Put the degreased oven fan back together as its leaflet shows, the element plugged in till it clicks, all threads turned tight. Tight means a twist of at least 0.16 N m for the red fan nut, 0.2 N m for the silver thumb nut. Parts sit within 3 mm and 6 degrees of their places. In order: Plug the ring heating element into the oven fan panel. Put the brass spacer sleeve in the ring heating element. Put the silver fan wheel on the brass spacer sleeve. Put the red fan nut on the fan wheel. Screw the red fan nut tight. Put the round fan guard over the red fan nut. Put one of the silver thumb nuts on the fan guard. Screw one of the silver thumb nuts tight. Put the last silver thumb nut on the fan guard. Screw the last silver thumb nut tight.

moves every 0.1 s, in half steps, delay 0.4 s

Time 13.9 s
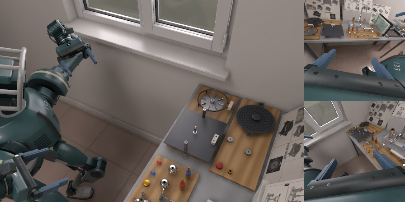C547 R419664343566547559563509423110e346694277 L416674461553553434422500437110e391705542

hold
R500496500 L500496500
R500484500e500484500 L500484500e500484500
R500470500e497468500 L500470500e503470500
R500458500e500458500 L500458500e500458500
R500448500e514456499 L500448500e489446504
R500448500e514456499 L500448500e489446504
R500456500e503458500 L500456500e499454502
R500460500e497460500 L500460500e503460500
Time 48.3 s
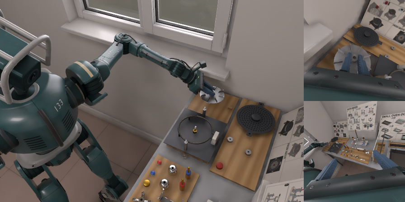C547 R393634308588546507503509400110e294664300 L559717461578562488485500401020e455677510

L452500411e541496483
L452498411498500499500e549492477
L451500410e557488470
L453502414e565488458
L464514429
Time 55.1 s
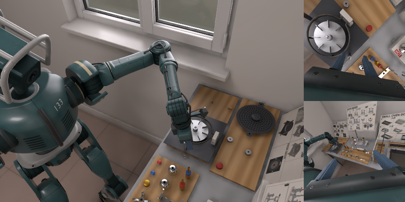C547 R393634308588546507503509400110e294664300 L523717392520598499502499400050e500661466

L498500496
hold
hold
hold
hold
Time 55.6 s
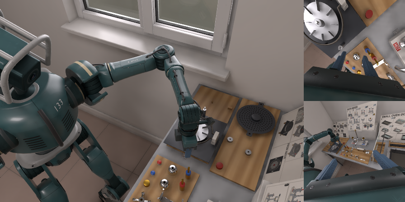C547 R393634308588546507503509400110e294664300 L519716383498600500508501400050e503659456

B504503500
B512510500
B521519500
B529526500
B535530500
B537531500
B535530500
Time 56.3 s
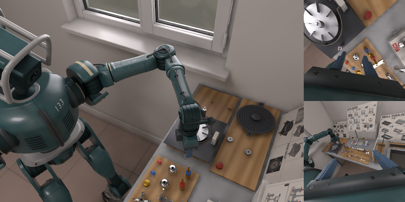C547 R394634307588546507503509400110e296664300 L521715383499600500508500400050e505659456

B531527500
B524521500
B516513500
hold
hold
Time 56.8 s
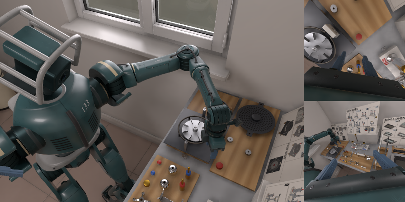C547 R418634305588547507503509400110e320664298 L545716381498600500508501400050e528659454

hold
hold
hold
hold
hold
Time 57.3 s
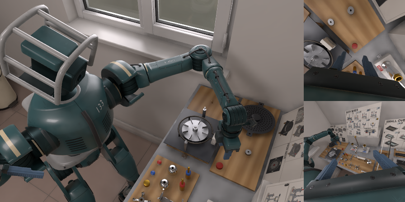C547 R428634305588547507503509400110e329664297 L554716380498600500508501400050e538659453

L500516500
L501538498
L501562498
L498572499
L498564499
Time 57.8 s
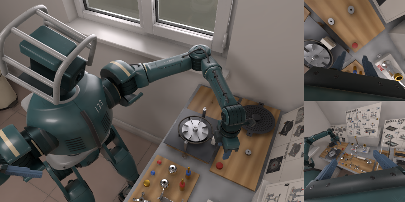C547 R427634305588546507503509400110e329664297 L554716380498600500508500400050e538659453

L498544499
L501522498
L500506500498500499500
hold
hold
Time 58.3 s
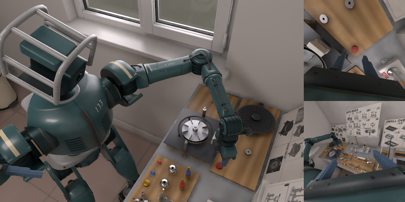C547 R428634305588547507503509400110e329664297 L554730380498600501508501400050e539664452

L501514498500500500496
L501530498
L500540500
L500540500e502506489
L500536500
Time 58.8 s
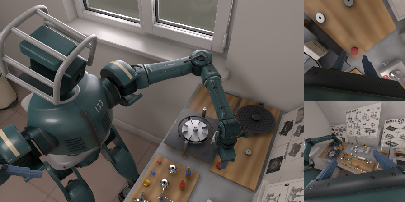C547 R428634305588546507503509400110e329664297 L554733380499600500508500400050e539665452

L500526500
L499516502
hold
hold
L500500500500500500460
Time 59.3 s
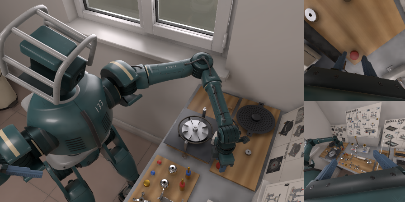C547 R428634305588547507503509400110e329664297 L554742380499600500508500400046e539667450

L502500501500500500460
L502500501500500500460
L500500500500500500465
hold
hold
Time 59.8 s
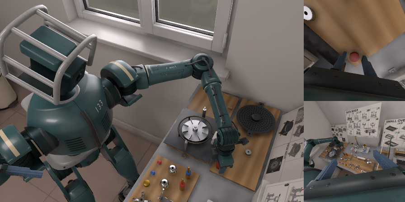C547 R428634305588546507503509400110e329664297 L554744380499600500508500400044e539668450

hold
hold
L500484500
L500464500
L501440498
L500424500
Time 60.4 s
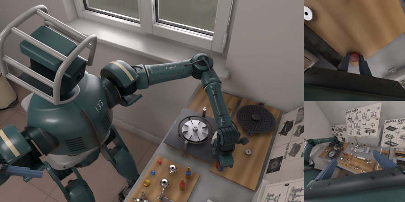C547 R428634305588546507503509400110e329664297 L554744380499600500508500400027e539668450

L499412504
L494414510500496500500
L491440516502486501500e494480516
L489468519502474501500e494486516
L488486524500466500500e492494525
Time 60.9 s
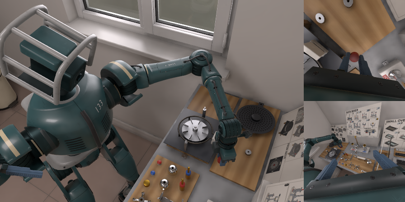C547 R428634305588546507503509400110e329664297 L554731380499600500508500400027e539665452

L483492525500462500500
L482496530500462500500
L481500531500462500500
L481500531500462500500
L481500531502462501500
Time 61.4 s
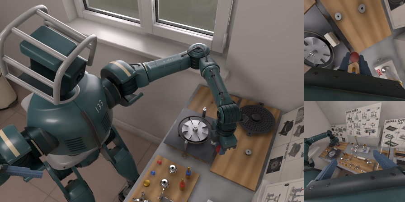C547 R428634305588546507503509400110e329664297 L551719385499600500528500404027e537661458

L481500531502462501500
L481500531500462500500
L481500531500462500500
L481500531500462500500
L481500531502462501500
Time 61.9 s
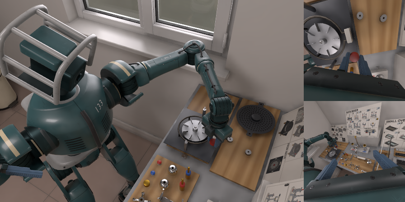C547 R428634305588546507503509400110e329664297 L546719393499600500559501420027e534662466

L483500532502462501500
L481500534500462500500
L480500533500462500500
L481500531500464500500
L481500531500464500500
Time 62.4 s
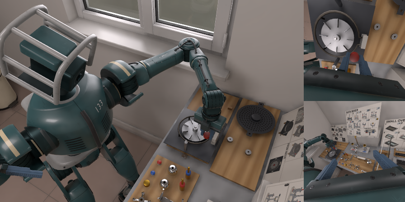C547 R428634305588546507503509400110e329664297 L541718401499600500584501445027e529665475

L481500531502462501500
L481500531502462501500
L484500528500468500500
L487500521500476500500
L492500512500486500500
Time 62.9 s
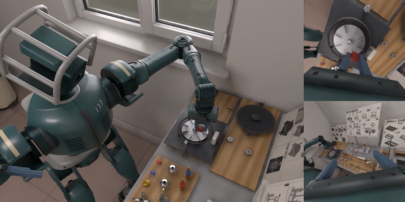C547 R428634305588546507503509400110e329664297 L536718410499600500597501477027e524667483

hold
hold
hold
L500502500
L500506503
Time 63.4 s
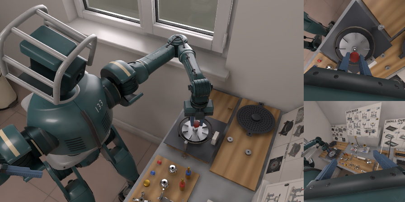C547 R428634305588546507503509400110e329664297 L533718416499600500600501500027e518669489

L499510504
L499510504
L500510503
L500510503
L499510504
L499510504
L500510503
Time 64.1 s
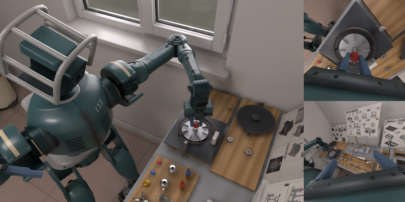C547 R428634305588546507503509400110e329664297 L533720416499600500600501499027e518669489

L500508500
L500506500
L500504500
L500504500
L500504500
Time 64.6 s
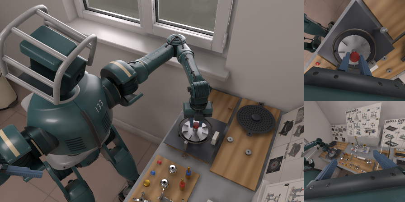C547 R428634305588546507503509400110e329664297 L533723417499600500600501499027e517670490

L498504499
hold
hold
L500500500
hold
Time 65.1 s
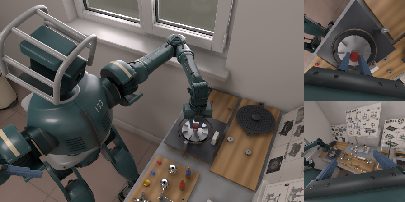C547 R428634305588546507503509400110e329664297 L533724417499600500600501499027e517670490

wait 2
L500502500500544500500
L498504499502588501500
L498504499502606501500
L498504499500608500500
L498504499500608500500
L498504499502610501500
L498504499500610503500
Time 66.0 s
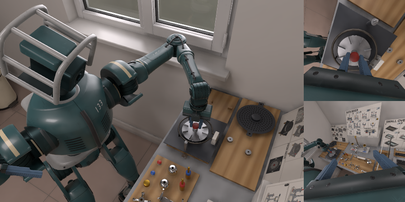C547 R428634305588546507503509400110e329664297 L533724417499600501592501460027e517670490

L498504499500608503500
L498504499500608503500
L498504499502610501500
L498504499502610501500
L498504499500608503500
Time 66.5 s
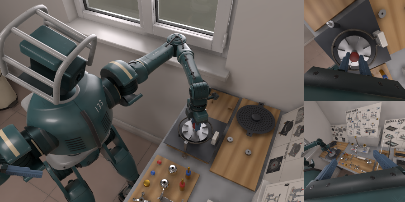C547 R428634305588546507503509400110e329664297 L533724417499600501517501401027e517669490

Re498500499 L498504499500608503500e500508500
L498504499500602500500
L498504499499566502500
hold
hold
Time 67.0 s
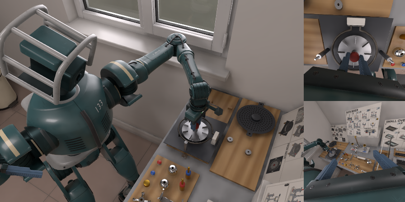C547 R428634305588546507503509400110e329664297 L533724417499600501427500432027e517669490

hold
L500500500500500500500
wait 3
L500500500500500500510
L500500500500500500509
hold
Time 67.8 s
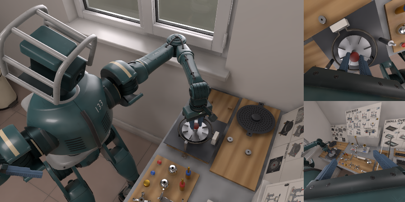C547 R428634305588547507503509400110e329664297 L533724417500600501406500465027e517670490

hold
L500500500500482500500
L498502499500440500500
L498504499500404500500
L498502499500390500500
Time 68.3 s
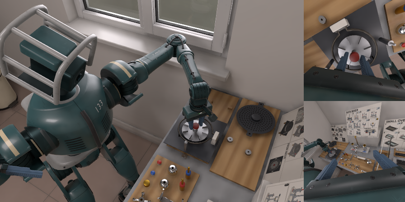C547 R428634305588546507503509400110e329664297 L533724417500600501406500465036e517670490

L501500498500388500500
L501500498498388499500
L500500500500388497500
L499498502501388498500
L500498500500388500500
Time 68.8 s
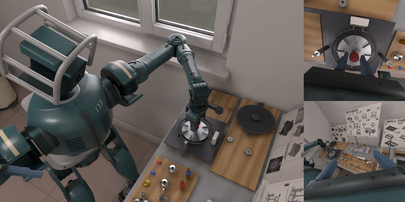C547 R428634305588546507503509400110e329664297 L532724417499600501451500413036e517669490

L500500500500388500500
L500500500500388500500
L500500500500388500500e500504500
L500500500498388499500
L500500500500388497500
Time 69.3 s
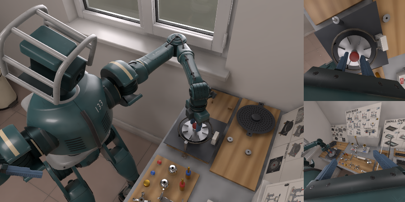C547 R428634305588546507503509400110e329664297 L533724417499600501549501413036e517669490

L500500500501388498500
L500500500500388500500
L500500500500388500500
L500500500500388500500
L500500500500388500500
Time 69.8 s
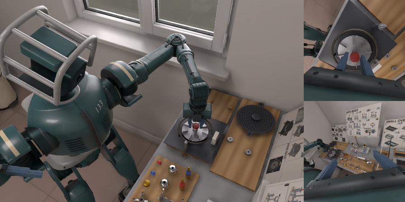C547 R428634305588546507503509400110e330664296 L532724417500600501600500497036e517669490

L500500500498388499500
Re500498500 L500498500498388499500e499506502
L500500500500388500500
L501500498500388500500
L500500500500388500500
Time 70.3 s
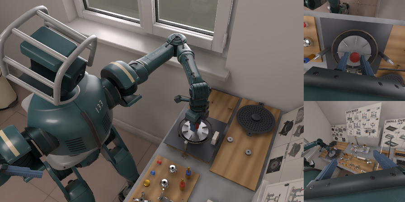C547 R428634305588546507503509400110e330664296 L533724417499600501554500584036e517669490

L500498500501388498500
L499500502501388498500
L500500500498388499500
L500500500498388499500
L500500500500404500500
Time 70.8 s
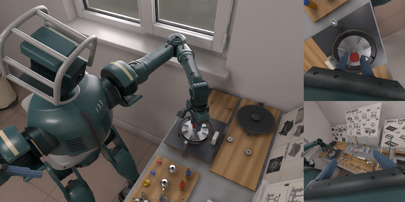C547 R428634305588546507503509400110e329664297 L533724417499600501456499590036e517669490

L500500500500446500500
hold
L500500500
L500500500500500500482
hold
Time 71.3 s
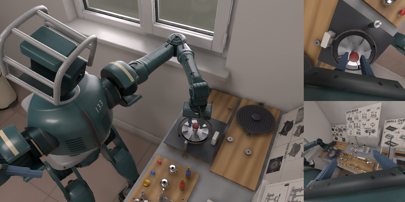C547 R428634305588546507503509400110e329664297 L533724417499600501402499518036e517669490

L500500500
hold
L500500500500518500500
L500500500500560500500
L500500500500596500500
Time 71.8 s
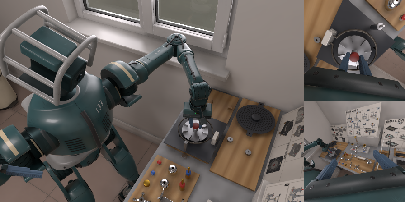C547 R428634305588546507503509400110e329664297 L533724417499600501401499515027e517669490

Re500498500 L500500500500610500500e500506500
L500500500502612501500
L500500500502612501500
L500500500502612501500
L500500500502612501500
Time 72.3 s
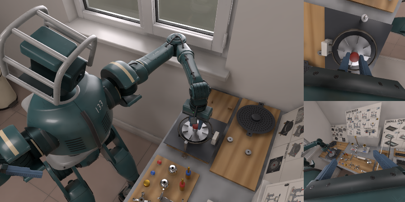C547 R428634305588546507503509400110e329664297 L533724417499600501420499560027e517669490

L500500500502612501500
L500500500502612501500
L500500500502614501500
L500500497502614501500
L500500497502612501500
